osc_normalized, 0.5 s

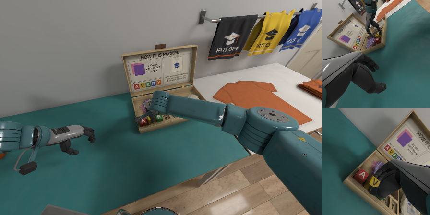R 524 127 850, -1 0 -100, 88 48 0, 27, tips 15 27 124, 21 69 125, 4 69 125. L 324 351 877, 0 0 -100, -89 45 0, 47, tips 15 -16 124, 22 -78 125, 4 -78 125. Base. Head 10 47. Camera 161 13 1327, 68 12 -73, 17 -99 0

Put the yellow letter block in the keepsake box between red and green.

[0.000, 0.002, -0.020, 0.000, 0.000, 0.000, 0.75, 0.000, 0.000, 0.000, 0.000, 0.000, 0.000, 0.000, 0.000, 0.000, 0.000, 0.000, 0.000, 0.000, 0.000, 0.000, 0.02, 0.000, 0.000, 0.000, 0.000, 0.000, 0.000, 0.000, 0.000, 0.000, 0.000, 0.000, 0.000, 0.000, 0.000]
